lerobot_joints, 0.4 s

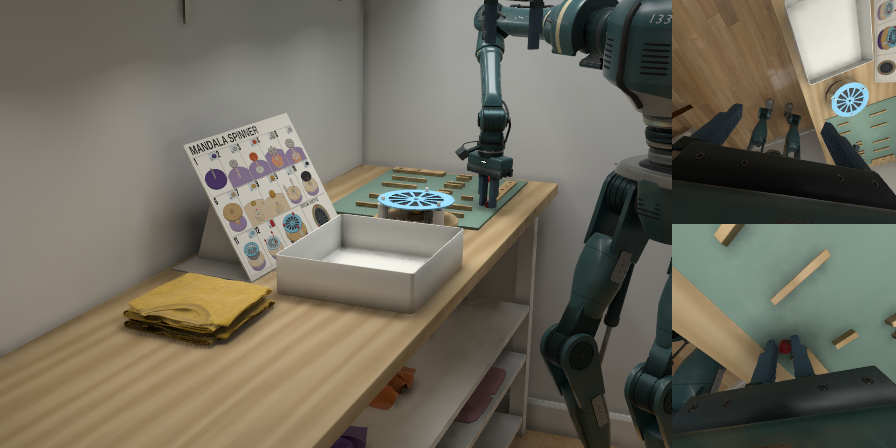R joints 22 93 -82 129 -136 46 48, 180 -383 22, 0 -2 -100, 14 -99 2, 20. L joints 128 10 -110 62 -51 97 -132, 507 51 477, 0 0 -100, 0 -100 0, 110. Torso joints 447. Base. Camera 1766 1499 668, -50 -82 -28, -86 52 0
{"right_j1.pos": 21.9, "right_j2.pos": 93.2, "right_j3.pos": -81.8, "right_j4.pos": 129.1, "right_j5.pos": -136.1, "right_j6.pos": 46.3, "right_j7.pos": 48.0, "right_grip.pos": 19, "left_j1.pos": 127.8, "left_j2.pos": 9.6, "left_j3.pos": -110.3, "left_j4.pos": 62.4, "left_j5.pos": -51.5, "left_j6.pos": 97.0, "left_j7.pos": -131.6, "left_grip.pos": 100, "t1.pos": 447.4, "forward.pos": 0.0, "left.pos": 0.0, "turn_left.pos": 0.0}

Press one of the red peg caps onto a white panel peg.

{"right_j1.pos": 21.9, "right_j2.pos": 93.1, "right_j3.pos": -81.8, "right_j4.pos": 129.1, "right_j5.pos": -136.1, "right_j6.pos": 46.3, "right_j7.pos": 48.0, "right_grip.pos": 0, "left_j1.pos": 127.8, "left_j2.pos": 9.6, "left_j3.pos": -110.3, "left_j4.pos": 62.4, "left_j5.pos": -51.5, "left_j6.pos": 97.0, "left_j7.pos": -131.6, "left_grip.pos": 100, "t1.pos": 447.4, "forward.pos": -0.1, "left.pos": 0.0, "turn_left.pos": 0.0}
